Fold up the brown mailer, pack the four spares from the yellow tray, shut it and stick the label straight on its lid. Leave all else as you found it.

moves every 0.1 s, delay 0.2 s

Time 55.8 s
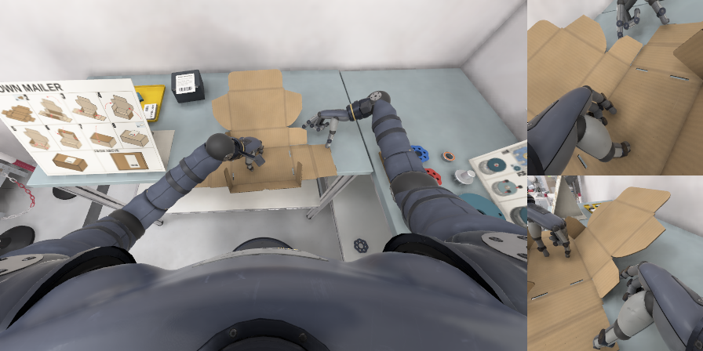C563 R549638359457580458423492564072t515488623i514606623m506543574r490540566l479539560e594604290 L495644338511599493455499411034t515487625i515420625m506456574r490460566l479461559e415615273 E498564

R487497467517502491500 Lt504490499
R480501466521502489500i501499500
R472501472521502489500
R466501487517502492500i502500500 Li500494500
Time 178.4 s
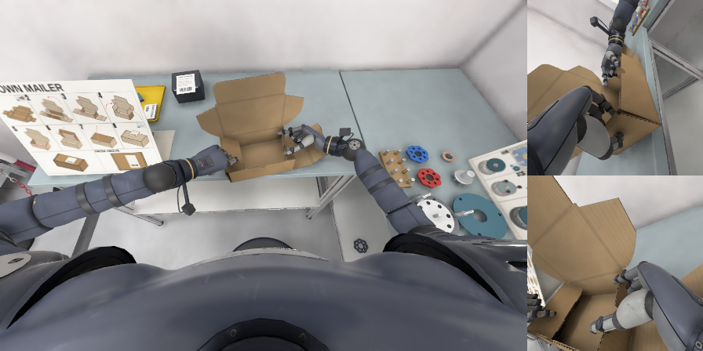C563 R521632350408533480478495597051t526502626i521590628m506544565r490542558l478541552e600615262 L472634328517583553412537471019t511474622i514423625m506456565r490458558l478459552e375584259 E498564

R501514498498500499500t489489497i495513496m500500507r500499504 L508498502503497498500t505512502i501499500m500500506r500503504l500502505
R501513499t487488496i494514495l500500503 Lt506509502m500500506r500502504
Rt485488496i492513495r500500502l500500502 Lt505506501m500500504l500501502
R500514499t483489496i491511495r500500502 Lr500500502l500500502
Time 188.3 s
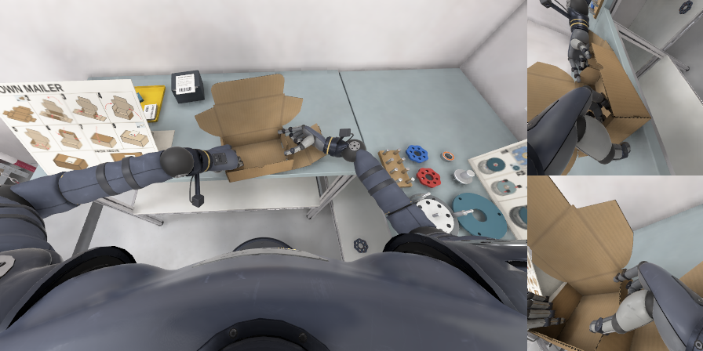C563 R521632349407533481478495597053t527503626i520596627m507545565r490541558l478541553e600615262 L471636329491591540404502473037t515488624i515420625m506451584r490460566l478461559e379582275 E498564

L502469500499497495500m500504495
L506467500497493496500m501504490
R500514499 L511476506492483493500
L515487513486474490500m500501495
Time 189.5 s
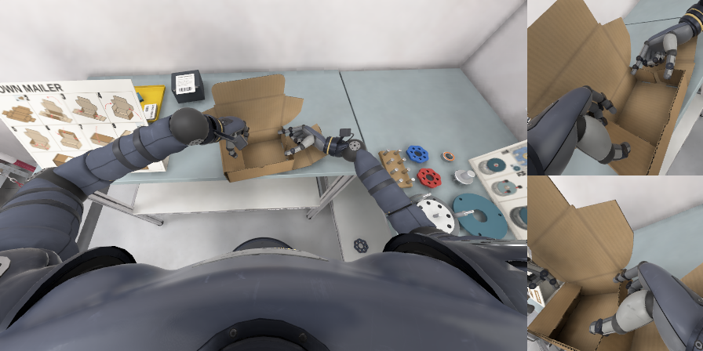C563 R521632349407533481478495597053t526501626i521594628m507545565r490541558l478541553e600615262 L486619339512599495466500406035t515488624i515420625m506457575r490460566l478460559e398591291 E498564

L508510509500500500500
hold
hold
hold
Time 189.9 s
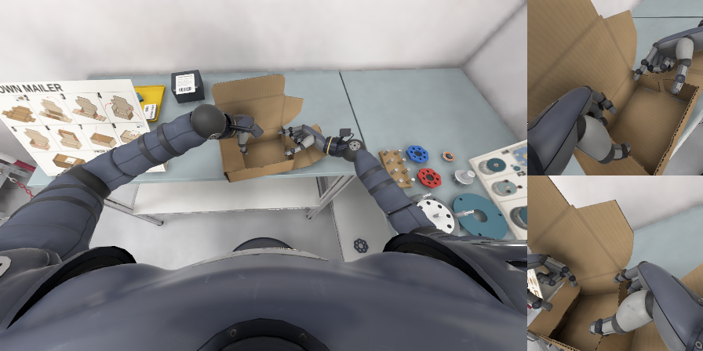C563 R521632349407533481478495597053t526501626i521594628m507545565r490541558l478541553e600615262 L490623342513599495468499405035t515488624i515420625m506457575r490460566l478461559e403593292 E498564

hold
L498501499503504501500t500501500i499498500
L494500494507508502500
L489498488513513503500
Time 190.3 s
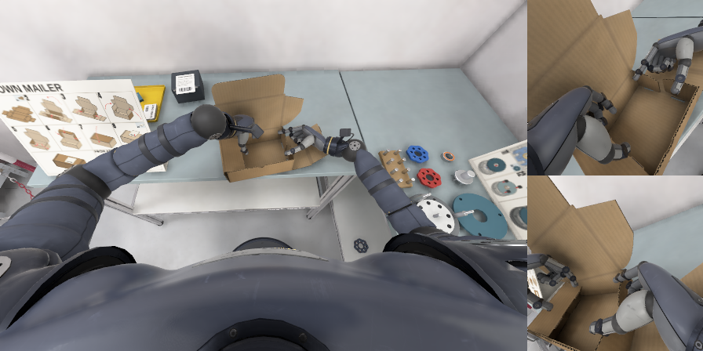C563 R521632349407533481478495597053t527501626i521594628m507545565r490541558l478541553e600615262 L490623342512599497466501406035t515488624i515419625m506457575r490460566l478461559e401593292 E498564

L485497483517518503500i500499500
L483497480519521504500
L483498480519522504500
L483498480519521504500
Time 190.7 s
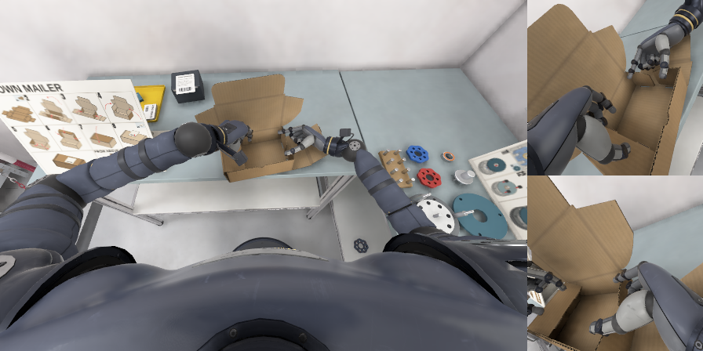C563 R521632349407533481478495597053t526501626i521594628m507545565r490541558l478541553e600615262 L483621333509597522439523424037t515489624i515417625m506457575r490460566l478460559e389590282 E498564

L482498480519521504500
L482499480519521504500
L483500483518520504500
L485507491514516503500
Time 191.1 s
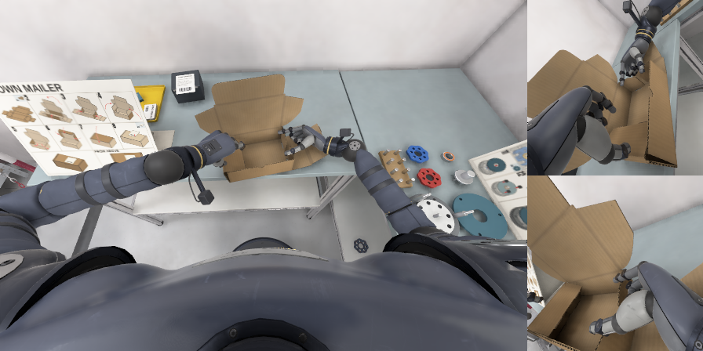C563 R521632349407533481478495597053t526501626i521594628m507545565r490541558l478541553e600615262 L476619326513589544420535452037t515489624i515417625m506457575r490460566l478461559e375580266 E498564

L488515501509511502500
L493523509504505501500
L497526514501501500500t500497500i500504500
L500521514t501489500i501511500m500500499r500500499l501500499
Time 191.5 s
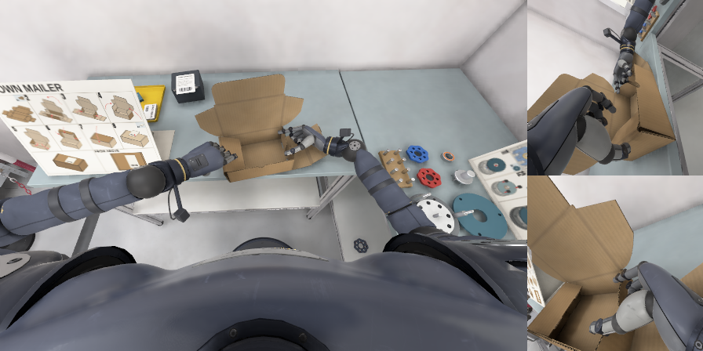C563 R521632349407533481478495597053t526501626i521594628m507545565r490541558l478541553e600615262 L470626325519581555412538473037t515489624i515417625m506457575r490460566l478460559e370576258 E498564

L502515512499500501500t500497500i500503500r499500500l501500500
L505511509498500504500t501492500i501507500r500500499
L507508506496499508500t500502500i499500500r500500501
L507508505494499513500t500496500i500506499r500500499e508495529
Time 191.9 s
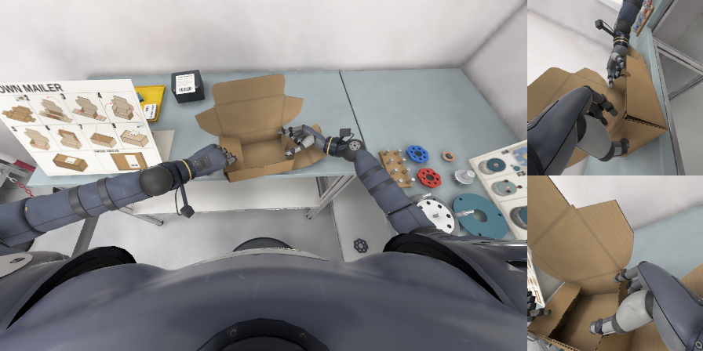C563 R521632349407533481478495597053t526501626i521594628m507545565r490541558l478541553e600615262 L472632329515583554410534472025t515481624i515425625m506457574r490460566l479461559e373580261 E498564

L505509505493500517500t500496500i500506499m500500498r500499498l500500498
L504507504493500516500t500499500i500501500m500500501r500499500l500501500
L502505503494500513500t500495500i500504500m500499500r500500499
L500505502496500508500i501504500m500500498r500500498l500500498
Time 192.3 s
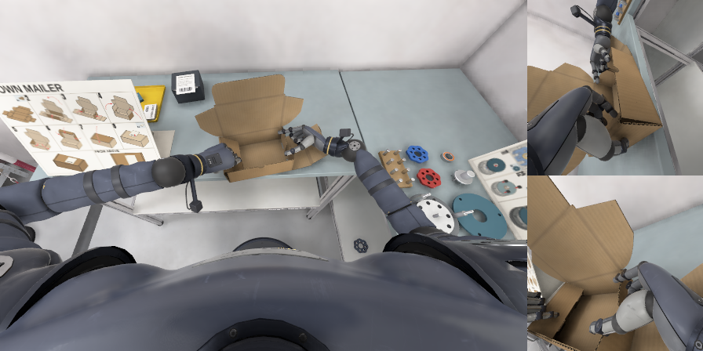C563 R521632349407533481478495597053t526501626i521594628m507545565r490541558l478541553e600615262 L473634329498588547406513470023t515481624i515428625m506457573r490459565l479461558e377578274 E498564

Li501507499l501500497
Lt500496499i501505499m500500497r500500497
L499505502499499501500t500498500i501504500m500500497r500500497l500499498
Lt500499499i501503500r500499498
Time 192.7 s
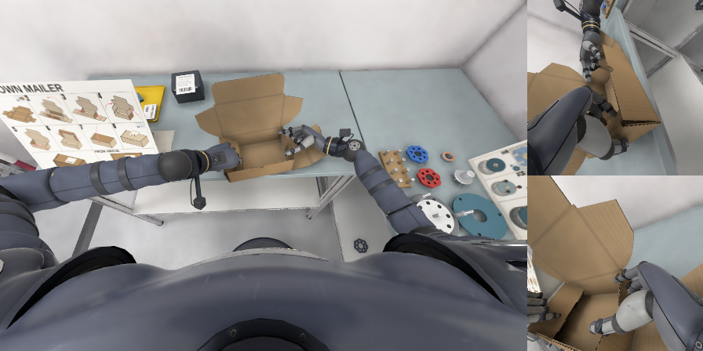C563 R521632349407533481478495597053t526502626i521594628m507545565r490541558l478541553e600615262 L473634329492589545405506470024t515480624i514426625m506457570r490460562l479461556e379578278 E498564

Lt500500499i501502501
L499505503t500499500i501501500m500500501r500500501l500500501
L499506503497500504500t500499500i500501500m500500501
L499506504496501508500t501494500i502508499m500500505r500501505l500501504
L499508504495502512500t501493499i502510499m500500503r500500503l501501503
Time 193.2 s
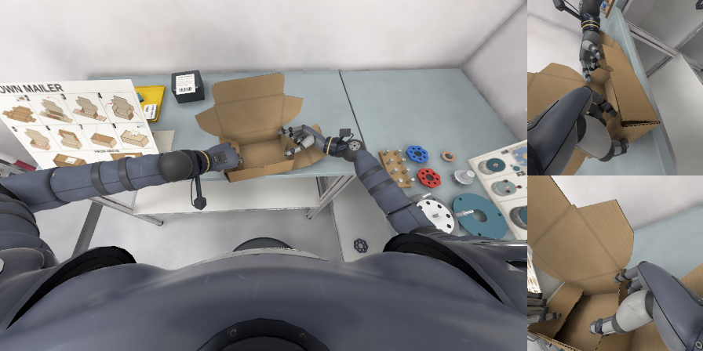C563 R521632349407533481478495597053t526502626i521594627m507545565r490541558l478541553e600615262 L473634329491589544405505470025t515481624i514425625m506457569r490459561l478460555e380578279 E498564

L498510504493502516500i502510499r500500501l501500501
L496512504491502518500m500499499
L494513504491501517500
L491513502494500511500
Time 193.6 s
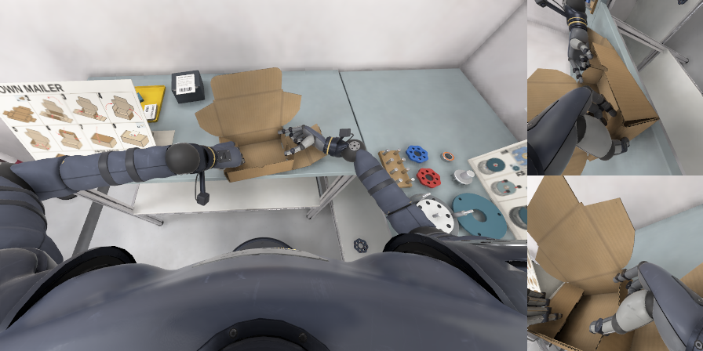C563 R521632350407533481478495597053t527502626i521595627m507545565r490541558l478541553e600615262 L473634330477589540404487474024t517480624i514425625m506457572r490460564l479461558e385576289 E498564

L491507502t499497500
L493501501499499499500t500497500i501506499r500500499
L495500501500499498500l500500499
Lt500497500i501507499
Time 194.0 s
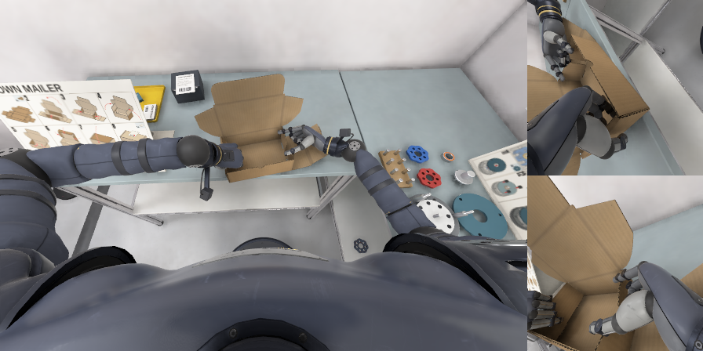C563 R521632349407533481478495598053t527501626i521594628m507545565r490541558l478541553e600615262 L470637329467588534406475476016t516474623i515430625m506455572r490460564l479461558e387575290 E498564

hold
hold
Lt500498500i500507499
Li500507499
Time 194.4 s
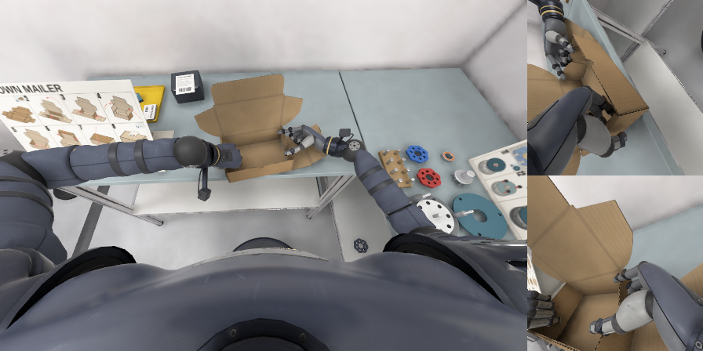C563 R521632349407533481478495598053t527502626i521594627m507545565r490541558l478541553e600615261 L469637329468588534406475475013t516471623i516432625m506455572r491460563l479461557e386575289 E498564

hold
R499501502500500500500 L499501502500500500500t500498500i501508499
hold
Lt500498500i501507499
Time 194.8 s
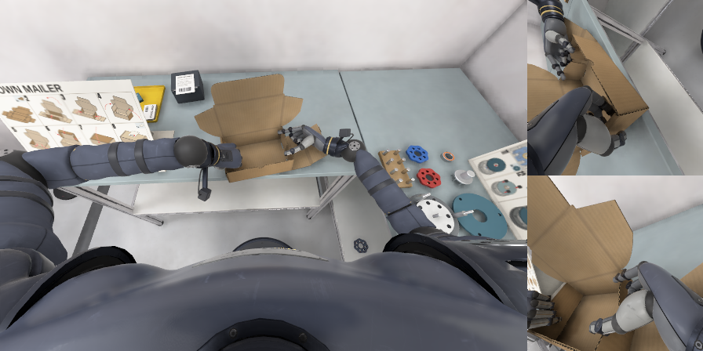C563 R521632349407533481479495598053t525501626i519594627m507545565r490541558l478541553e600615261 L470637329467588534406475476010t516470624i515434625m506455572r491460563l479461557e386575290 E498564

Rr500501499 Lt500497499i501507498m500501499
hold
hold
Lt499498500i500507499
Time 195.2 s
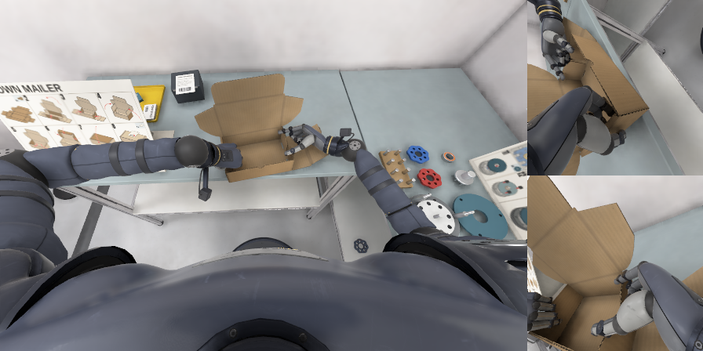C564 R521631349407532482479495598053t523501626i517593628m507545565r490542558l478541553e600615261 L470637329467588534406475476006t516467623i516437625m506455572r491460563l479461557e386575289 E498564

R500507499499499499500t493506501i499494501 Lt500497499i501508498
R501513497498498498500t494521501i499479501m500499501r500500501 L497500500500499499500t500496499i501509498m500501498r499499499
R501519495497498496500t495538497i500463497 L495499500501499498500t500494498i501510497l500500499
R501518496t494538496i500463495m500500499r500500499l501500499 L495499500501499495500t500494499i501511497
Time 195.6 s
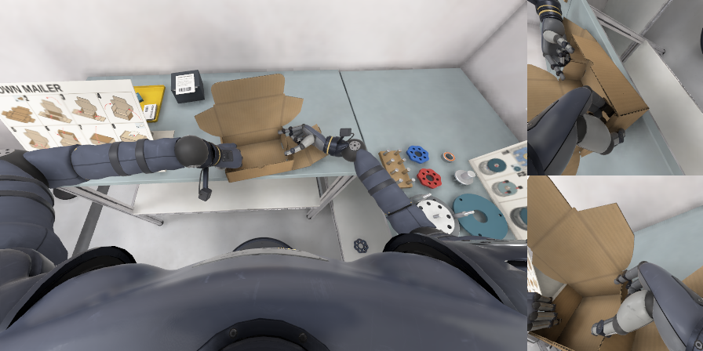C564 R521632349407532481478495597047t525505627i518588628m507545565r490542558l478541553e600615261 L470637329467588534406475475002t516465622i516439625m506455572r490459563l479461557e386575289 E498564

Rt492531492i500472491 L495500500501500493500t501493498i502512496m500501498r500500499
R500513498t490511493i500492493m500501498r500501498l500500498 L495499501503500489500t501491497i502512496
Rt491492499i499510499m500501498r500501498 L495499500503500487500t501489497i502513496
Rt490482502i497520503l500501499 L495498499503500486500t502486496i502512496m500501498r500500499l500499499
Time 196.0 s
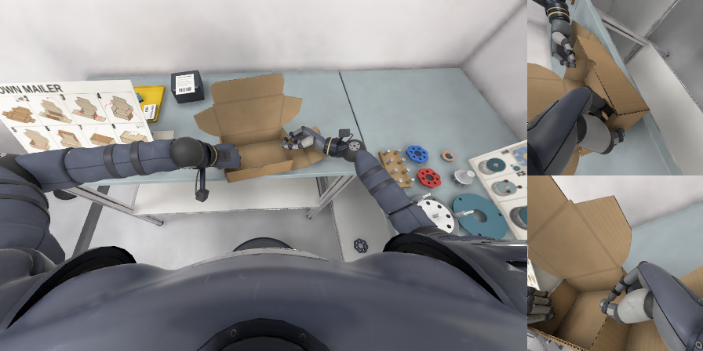C563 R521634348408534480477497597000t526542622i519550622m507545564r490542557l479541552e600615261 L469637329474590536405482475002t516465623i516442624m506454572r490459562l479460556e382575284 E498564

Rt490477505i497526506 L496498500503500486500t502483494i502511496
Rt490475505i497527506 L497499501503500488500t503479493i502511496m500501498
Rt491476504i497528504r499500500l500500501 L498499501502500491500t503477492m500501498r500499499
Rt491477503i497527503m500498501r500499502l500499502 L498499501501500494500t503476491i502511496l501500499
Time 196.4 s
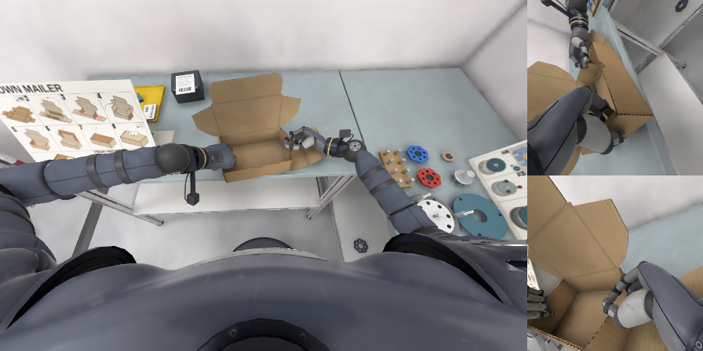C563 R522633349408535480477496597001t525535622i519555622m507547563r490543555l478542550e600614261 L468636329491591540403502474003t515468624i517446623m506452573r490459561l478460555e376574276 E498564

Rt491478502i497526503m500498502r500499503l501498503 Lt504474490i502511495
Rt490479502i496526503m500498503r500499504l501498503 L499499502t504474489i502513494r500500499
Ri497525502m500498504r500499504l501499503 Lt504472489m500502497
R493515497t490481501m500498504r500499503l500499503 Lt504471488i502513494r500500499
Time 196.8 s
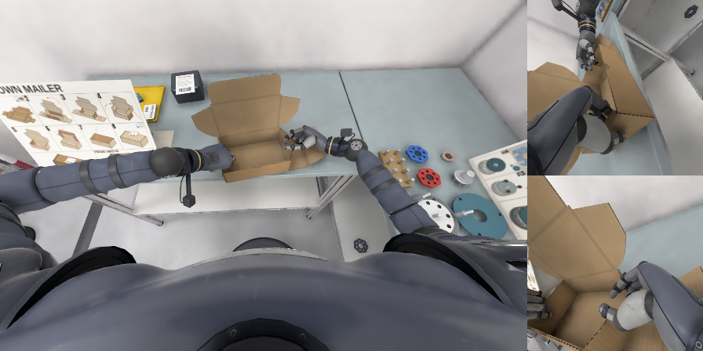C563 R522633349408535480478496597010t526528623i518561624m507545565r490542558l479540553e601614262 L468636329494591541404505474003t515467624i517447623m506451573r490458560l479460554e375574275 E498564

Rt489482501i497523501m500499504r500499503 Lt505470487i503514493l500500499
Rt489481501m500500504l500500502 Lt505469486i503515493
Ri496523501r500500502 L499501503499500501500t506468485i503516492m500502497r500499499
Rm499500504l501500501 L499502503498500505500t505467485i500516492
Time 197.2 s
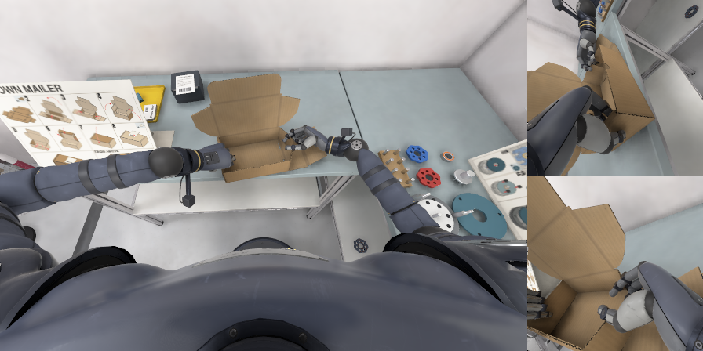C563 R523633349408535480478496597011t526527623i519563624m507543568r490541562l478539556e601614262 L468636329494591541404506474003t515467624i518448623m506451573r490458559l479460553e375574275 E498564

Rr500500501l501500501 L499504503498501509500t505467484i501517491
L498506503497501511500t505466483m500501497r500500499l500499499
Rm500500503r500499501 L497509502t505466483i502519490
L496512503500500500500t506466483
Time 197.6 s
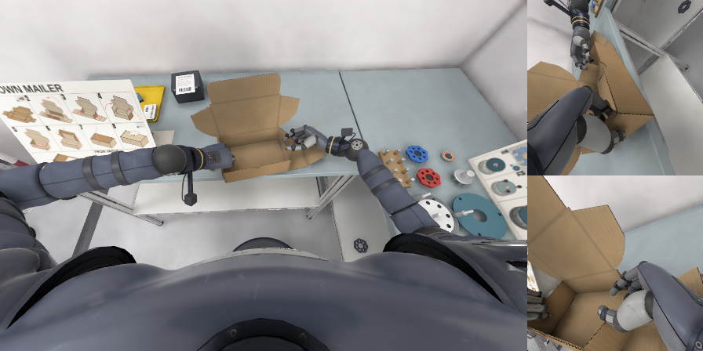C563 R523633349408535481478496597013t526526624i518565625m506543570r490541564l479540558e601614262 L467637329483591538404492475001t516465623i517448623m506452571r490458558l478459553e378574280 E498564

L496515503500500497500t506465482i504521489m501501498r500499499
L495518502500500495500t504467484i505526485
Rm500500502l500499501 L495519502t504466483i505526484l500500499
L495520503t505465482i505526484
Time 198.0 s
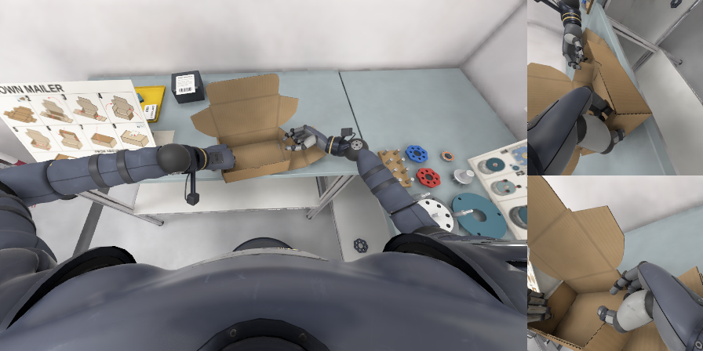C563 R522632350408535480478496597016t526525624i518568625m506543571r490540564l479540558e601614263 L467638330486591540403496475001t515466623i517449622m506450569r490457557l478459552e378575279 E498564

L495519503498500499500t506464481m500502499r499500499
Lt506462481i506526484
hold
hold
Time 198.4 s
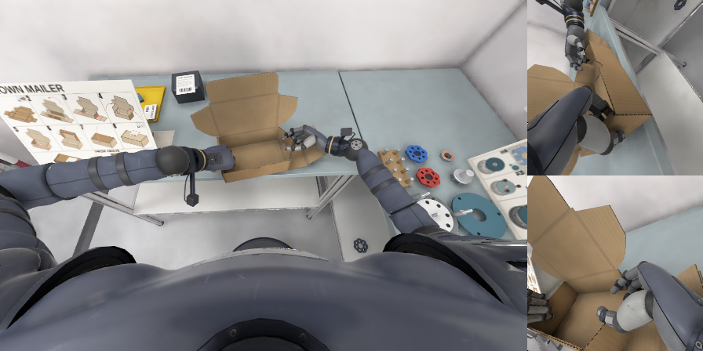C563 R522632350408535481478496597017t526524624i518569625m506543571r490540565l479539559e601614263 L467638330487591540403497475002t514467623i517450622m506450568r489457556l478459551e377575279 E498564

Lt504472489i504519490m500501500
Lt501491498i501506498m500501500
Lt500501500i500499500m500500501
Lt501502500i500499500
hold
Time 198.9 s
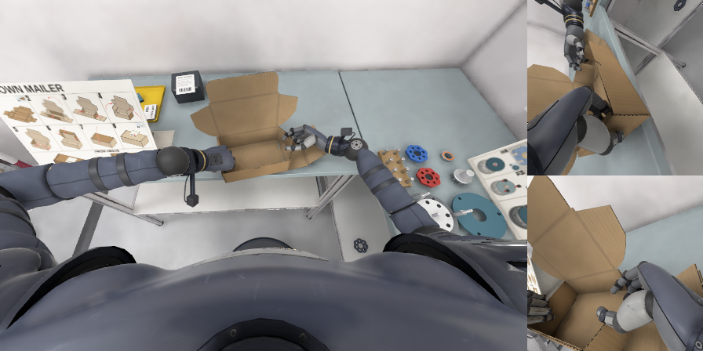C563 R522632349408535480478496597018t526523624i518569625m506543571r490540565l479539559e601614263 L467640329487591539403496475004t512469624i517449622m506450568r489457556l478459551e377576279 E498564

hold
hold
Lm500500499r500501502
Lt501498499
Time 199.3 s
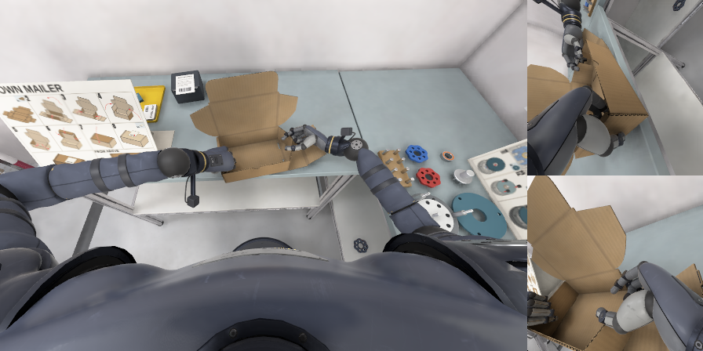C563 R522632349408535480478496597019t527522624i518569625m506543571r490540565l479539559e601614263 L467640329487591540403497476007t513470624i517447622m506450569r489456555l478459551e378576278 E498564

Li500501499
Lt502498499
Lt503498500i499493502m500507506r501503511l501502509
Lt503492499i500499501m500507504r501503509l501502507
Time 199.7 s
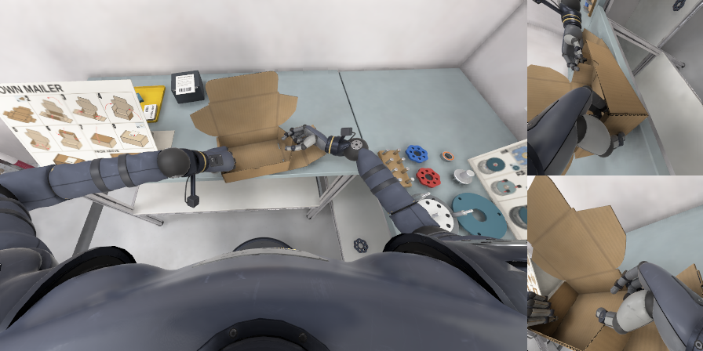C563 R522632349408535481478496597019t527522624i518569625m506543571r490540565l479539559e601614262 L467640329487591540403497476007t514470623i517447622m506450568r489457555l478459551e377576278 E498564

Lt503483495i502509497m500505502r501502506l501501504
Lt503474491i503519492m500502499r500499500l501499498
Lt503476491i503515493m500501499l501500498
Lt502487496i499502498m500502500r500500502l501500500
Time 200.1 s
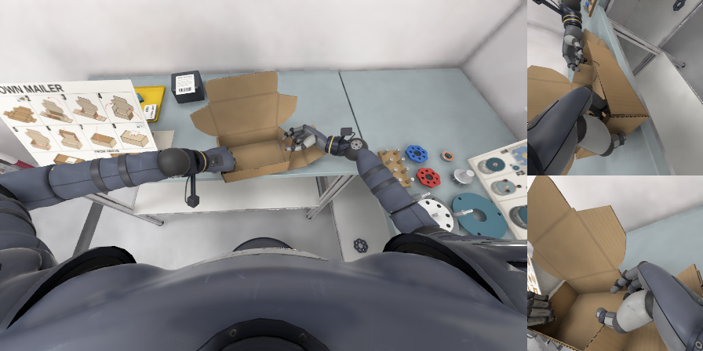C563 R522632349408535480478496597020t527522624i518569625m506543572r490540565l479539559e601614263 L467640329486591540403496476003t515469624i521451622m506452570r490458559l479460556e377576279 E498564

Lt500505500i493483503m500502500r500500502l500501502
Lt500517501i493471504m500504503r500503505l500501504
Lt500519501i496470504m500503502r500503505l500501503
Li497482501m500503503r500503506
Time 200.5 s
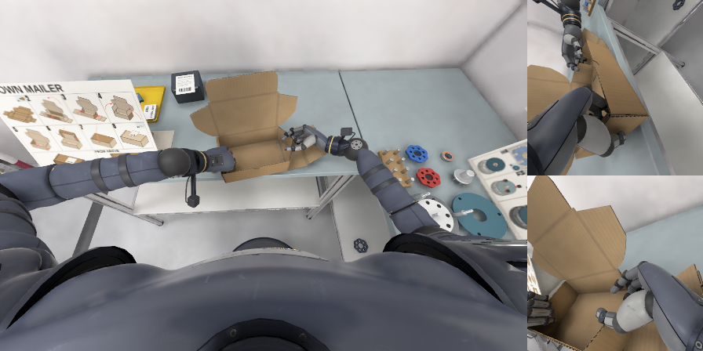C563 R522632349408535480478496597020t527522624i518570625m506544572r490540565l479539559e601614263 L468640329487591540403496476022t515478624i517430625m506453571r490459559l478461558e378576279 E498564

Lt500506500i498494500m500503503r500501507
Lt500501500m500504503
Lr500500507
Lm501504503r501499508
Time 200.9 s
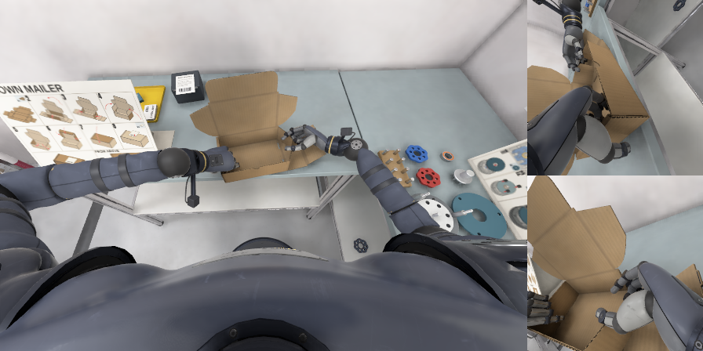C563 R522632349408535480477496597020t527522624i518570625m506544572r490540565l479539559e601614263 L468640329487591540403497476036t515488624i515419626m506454572r490462561l478462559e377576279 E498564

Lm501504503
L492509503499499499500m501504503r500499509
L491506503499499497500m500505504r500498509
L490498503499499495500m500505504r499497508
L490488501500499494500r499498505
L492479499501499493500m500503502r500500497
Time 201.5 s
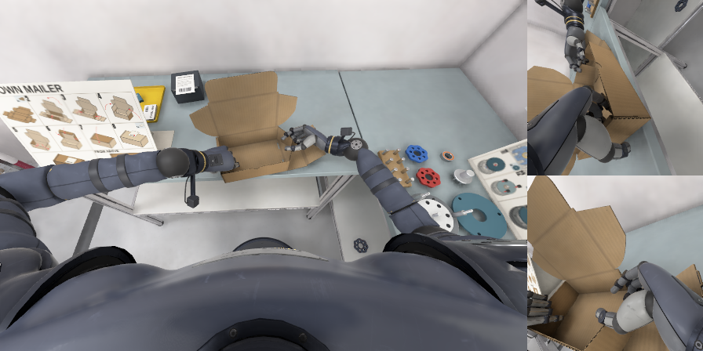C563 R522632349408535480477496597024t527518624i518570625m506544572r490540565l479539559e601614262 L467638329489591540403500475034t515488624i515419626m506457577r490459571l479461559e376575276 E498564

L496472499500499494500m500502501r500502496
L501469500498496495500m500500499r500502495
L505470502496491495500m500498498r500500498e498489504
L509479508490482493500r500500498
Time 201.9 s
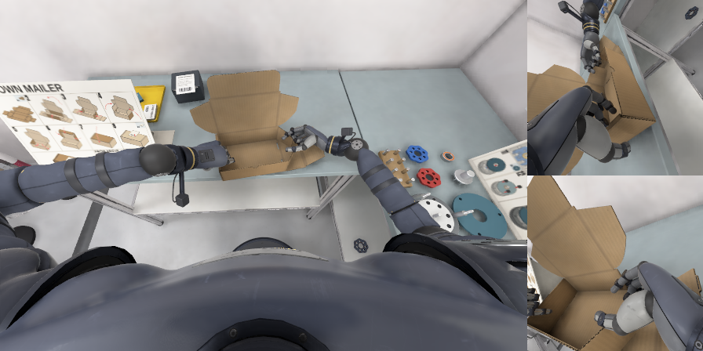C563 R523632349408535480478496597025t527517624i518571625m506544573r490540565l479539559e601614262 L466626327495592540404508472033t515488624i515419626m506460579r490460569l479461559e372569273 E498564

L513489513485473490500m500497498
L516495517483468488500m500498497r500500498
L516496518483466487500r500500499
L515496517483466487500
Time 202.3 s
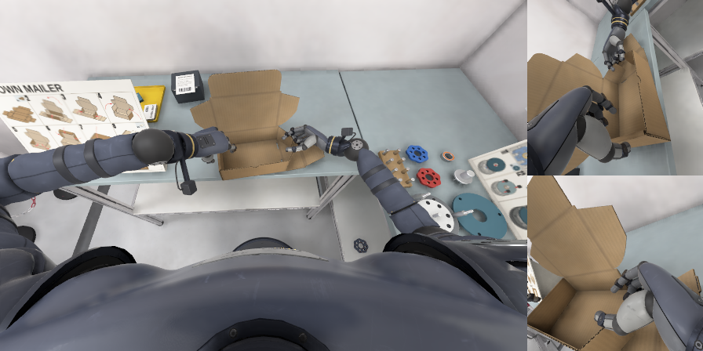C563 R523632349408535481478496597025t526517624i518571625m506544573r490540565l479539559e601614262 L471619329497597523419511442034t515488624i515419626m506458576r490460567l479461559e378572280 E498564

L515498517484468488500
L516505519487476491500
L517513521492485495500
L516524519496493498500e520513512
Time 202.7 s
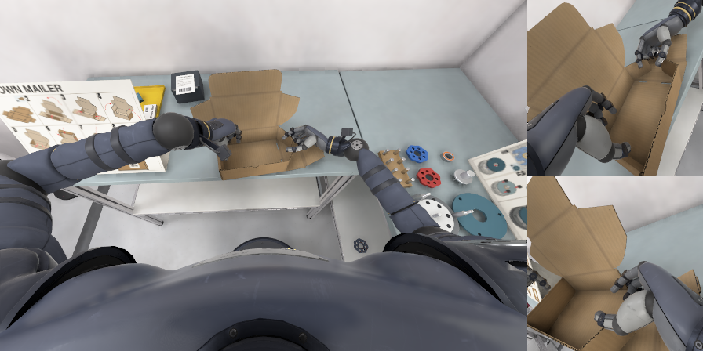C563 R523632349408535481478496597026t526517624i518571625m506544573r490540565l479539559e601614262 L479618335510599500458504409035t515488624i515419626m506457574r490460566l479461559e388580289 E498564

L512533515499498499500e515513505
L505541510
L500543506
L498538503
